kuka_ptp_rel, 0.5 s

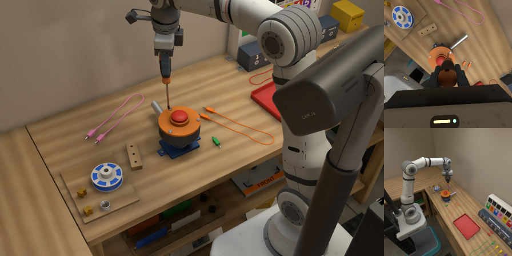R joints -10 15 91 0 74 136, 558 88 1130, 0 -1 -100, 81 -59 1, 31. Torso joints 469. Base. Camera -335 593 1920, 59 -39 -71, -53 -84 2

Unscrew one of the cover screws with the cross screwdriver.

PTP_REL {A1 1.31, A2 0.59, A3 -0.06, A4 0.50, A5 -0.61, A6 -0.90}
GRIP(21.9)
